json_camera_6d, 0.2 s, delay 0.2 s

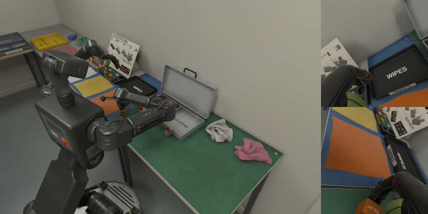R -246 24 1372, 3 79 62, -14 -61 78, 23, tips 15 27 125, 24 65 126, 7 65 125, -10 42 56, -22 42 51. L -327 -254 1452, 2 79 62, -61 50 -61, 96, tips 15 12 123, 21 -106 124, 4 -106 125, -13 -107 122, -28 -104 102. Base. Camera 937, -2 -79 -62
{"right": {"position": [-0.246, 0.024, 1.372], "rotation": [-0.990, 0.108, -0.091, -0.139, -0.609, 0.781], "gripper": 0.023, "thumb": [0.015, 0.027, 0.125], "index": [0.024, 0.065, 0.126], "middle": [0.007, 0.065, 0.125], "ring": [-0.010, 0.042, 0.056], "little": [-0.022, 0.042, 0.051]}, "left": {"position": [-0.327, -0.254, 1.452], "rotation": [0.789, 0.365, -0.495, -0.614, 0.498, -0.612], "gripper": 0.096, "thumb": [0.015, 0.012, 0.123], "index": [0.021, -0.106, 0.124], "middle": [0.004, -0.106, 0.125], "ring": [-0.013, -0.107, 0.122], "little": [-0.028, -0.104, 0.102]}, "base": [0.000, 0.000, 0.000]}

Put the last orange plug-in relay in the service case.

{"right": {"position": [-0.222, -0.026, 1.361], "rotation": [-0.987, -0.075, 0.140, 0.156, -0.613, 0.775], "gripper": 0.009, "thumb": [0.016, 0.040, 0.121], "index": [0.023, 0.056, 0.124], "middle": [0.006, 0.061, 0.123], "ring": [-0.010, 0.042, 0.056], "little": [-0.021, 0.041, 0.051]}, "left": {"position": [-0.327, -0.254, 1.452], "rotation": [0.789, 0.366, -0.494, -0.614, 0.498, -0.612], "gripper": 0.096, "thumb": [0.015, 0.012, 0.123], "index": [0.021, -0.106, 0.124], "middle": [0.004, -0.106, 0.125], "ring": [-0.013, -0.107, 0.122], "little": [-0.028, -0.104, 0.102]}, "base": [0.000, 0.000, 0.000]}
